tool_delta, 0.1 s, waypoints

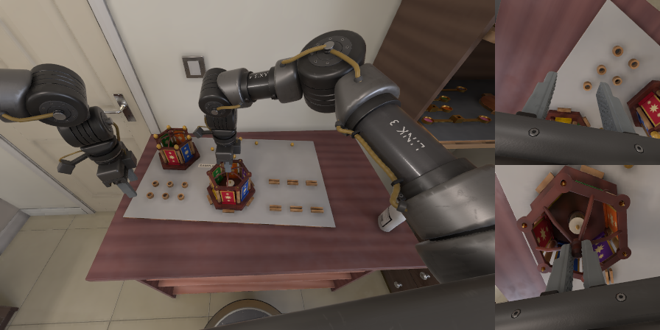R -66 503 434, 0 100 0, 3 0 100, 12. L -334 457 324, 0 100 0, -33 1 94, 50. Base. Camera 662, 0 75 66, 100 0 0

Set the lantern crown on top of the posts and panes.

R499500505500501501488 L499500500500500500500
